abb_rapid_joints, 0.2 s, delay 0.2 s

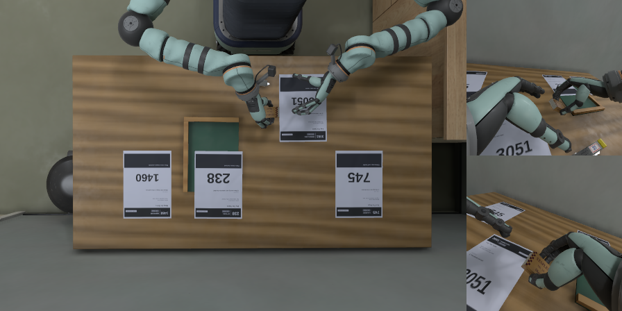R joints 90 54 -64 108 76 -68 110, 591 -17 76, 0 51 -86, 100 0 0, 27, tips 13 18 104, 17 58 105, 3 58 105. L joints 67 66 -44 123 67 -47 114, 541 51 121, 1 -86 -52, -100 0 0, 81, tips 13 11 103, 17 -87 105, 3 -89 106. Torso joints 140. Base. Camera 707 -149 1313, 1 2 -100, 0 100 2
T_ROB_R: MoveAbsJ [90.4,54.0,-63.9,107.6,75.6,-68.5,110.2], vmax, fine, tool0;
T_ROB_R: g_MoveTo 26.7;
T_ROB_R: Set_thumb [12.6,18.4,104.4];
T_ROB_R: Set_index [17.5,57.5,105.3];
T_ROB_R: Set_middle [3.4,57.8,105.1];
T_ROB_L: MoveAbsJ [67.2,65.6,-43.5,123.3,66.7,-46.6,113.8], vmax, fine, tool0;
T_ROB_L: g_MoveTo 80.6;
T_ROB_L: Set_thumb [13.0,10.7,103.1];
T_ROB_L: Set_index [17.4,-87.4,104.8];
T_ROB_L: Set_middle [3.4,-89.2,105.7];
Set_torso [139.5];
Set_base [0.0,0.0,0.0];

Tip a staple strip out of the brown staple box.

T_ROB_R: MoveAbsJ [90.3,54.1,-63.9,107.6,75.5,-68.4,110.0], vmax, fine, tool0;
T_ROB_R: g_MoveTo 11.6;
T_ROB_R: Set_thumb [13.0,27.2,102.5];
T_ROB_R: Set_index [17.4,53.6,104.3];
T_ROB_R: Set_middle [3.6,54.1,104.1];
T_ROB_L: g_MoveTo 71.5;
T_ROB_L: Set_thumb [13.0,11.0,103.6];
T_ROB_L: Set_index [14.4,-89.4,103.8];
T_ROB_L: Set_middle [3.4,-51.2,93.7];
Set_base [0.0,-0.1,0.0];
